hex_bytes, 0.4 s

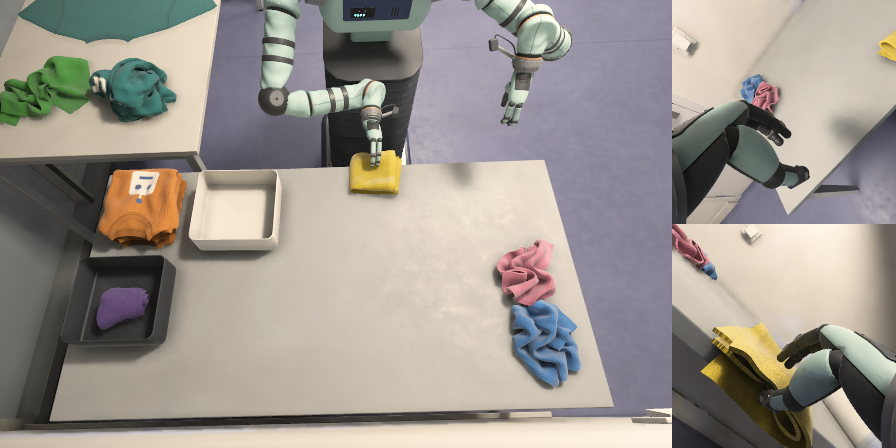R 85 1017 681, -1 77 -64, -1 -64 -77, 40, tips 13 14 104, 18 66 105, 3 67 105. L 404 836 699, 0 100 9, 7 -9 99, 39, tips 13 -14 104, 18 -65 105, 3 -65 105. Base. Camera 1797, -3 91 42, 100 3 0

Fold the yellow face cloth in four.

80B8437F3800800800A9F7FD82E8068007C18068007BA804800800800800800800845800800800800800800800800800800800800
